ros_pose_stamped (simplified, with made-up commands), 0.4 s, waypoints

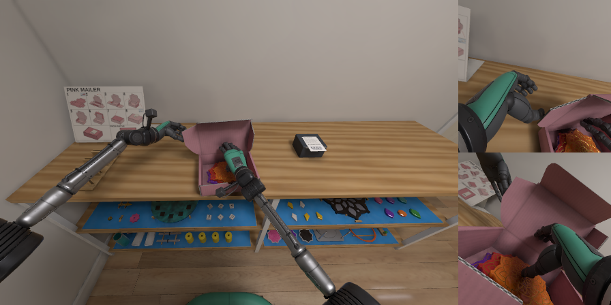R 599 19 80, 69 29 -67, 61 26 75, 84, tips 15 0 125, 21 99 126, 4 99 125, -12 99 122, -27 99 105. L 666 189 161, 26 -75 -61, -96 -28 -7, 46, tips 15 -17 125, 21 -78 125, 4 -77 126, -13 -78 122, -28 -80 109. Base. Head 0 37. Camera 120 0 548, 75 0 -67, 0 -100 0
right_pose: {position: {x: 0.5995, y: 0.0194, z: 0.0801}, orientation: {x: 0.505, y: 0.760, z: 0.339, w: 0.227}}
right_gripper: {position: 0.0838}
right_thumb: {thumb_x: 0.0150, thumb_y: 0.0000, thumb_z: 0.1255}
right_index: {index_x: 0.0206, index_y: 0.0990, index_z: 0.1256}
right_middle: {middle_x: 0.0038, middle_y: 0.0987, middle_z: 0.1248}
right_ring: {ring_x: -0.0125, ring_y: 0.0988, ring_z: 0.1218}
right_little: {little_x: -0.0274, little_y: 0.0990, little_z: 0.1051}
left_pose: {position: {x: 0.6662, y: 0.1888, z: 0.1606}, orientation: {x: 0.709, y: -0.550, z: 0.371, w: 0.239}}
left_gripper: {position: 0.0461}
left_thumb: {thumb_x: 0.0147, thumb_y: -0.0166, thumb_z: 0.1245}
left_index: {index_x: 0.0208, index_y: -0.0779, index_z: 0.1253}
left_middle: {middle_x: 0.0044, middle_y: -0.0774, middle_z: 0.1256}
left_ring: {ring_x: -0.0128, ring_y: -0.0783, ring_z: 0.1219}
left_little: {little_x: -0.0278, little_y: -0.0800, little_z: 0.1092}
base: {forward: 0.0000, left: 0.0000, turn_left: 0.000}
head: {pan: 0.001, tilt: 0.649}

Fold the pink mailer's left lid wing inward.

right_pose: {position: {x: 0.6003, y: 0.0178, z: 0.0663}, orientation: {x: 0.508, y: 0.760, z: 0.336, w: 0.226}}
right_gripper: {position: 0.0959}
right_thumb: {thumb_x: 0.0164, thumb_y: -0.0213, thumb_z: 0.1191}
right_middle: {middle_x: 0.0038, middle_y: 0.0984, middle_z: 0.1246}
right_ring: {ring_x: -0.0124, ring_y: 0.0985, ring_z: 0.1213}
right_little: {little_x: -0.0274, little_y: 0.0991, little_z: 0.1051}
left_pose: {position: {x: 0.6311, y: 0.1604, z: 0.1572}, orientation: {x: 0.663, y: -0.583, z: 0.364, w: 0.296}}
left_gripper: {position: 0.0470}
left_thumb: {thumb_x: 0.0148, thumb_y: -0.0157, thumb_z: 0.1245}
left_middle: {middle_x: 0.0044, middle_y: -0.0775, middle_z: 0.1257}
left_ring: {ring_x: -0.0128, ring_y: -0.0782, ring_z: 0.1219}
left_little: {little_x: -0.0278, little_y: -0.0804, little_z: 0.1092}
